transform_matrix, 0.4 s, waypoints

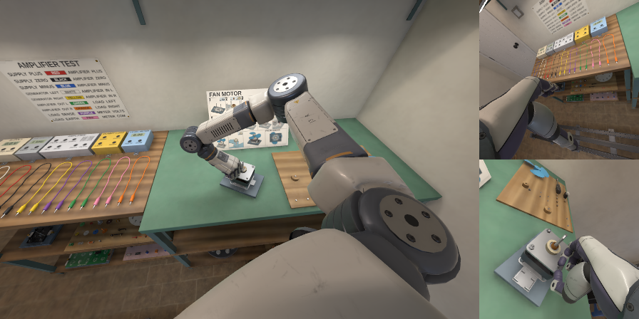R 466 -265 81, -3 -10 -99, -75 -65 9, 1, tips 18 35 107, 18 59 108, 6 43 74, -10 40 66, -22 40 59. L 380 400 386, 0 0 -100, -100 0 0, 96, tips 15 12 123, 21 -106 124, 4 -106 125, -13 -107 122, -28 -104 102. Base. Camera 114 -47 608, 55 -40 -73, -59 -81 0
right matrix: 0.655 -0.755 -0.031 0.466 -0.754 -0.650 -0.101 -0.265 0.056 0.090 -0.994 0.081; gripper: 0.001; thumb: 0.018 0.035 0.107; index: 0.018 0.059 0.108; middle: 0.006 0.043 0.074; ring: -0.010 0.040 0.066; little: -0.022 0.040 0.059
left matrix: 0.001 -1.000 0.000 0.380 -1.000 -0.001 0.000 0.400 0.000 0.000 -1.000 0.386; gripper: 0.096; thumb: 0.015 0.012 0.123; index: 0.021 -0.106 0.124; middle: 0.004 -0.106 0.125; ring: -0.013 -0.107 0.122; little: -0.028 -0.104 0.102
base: 0.000 0.000 0.000

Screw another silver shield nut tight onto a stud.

right matrix: 0.585 -0.811 -0.034 0.466 -0.809 -0.579 -0.098 -0.265 0.059 0.085 -0.995 0.081; gripper: 0.000; thumb: 0.018 0.038 0.104; index: 0.019 0.053 0.106; middle: 0.006 0.043 0.072; ring: -0.010 0.040 0.064; little: -0.021 0.039 0.058
base: 0.000 0.000 0.001
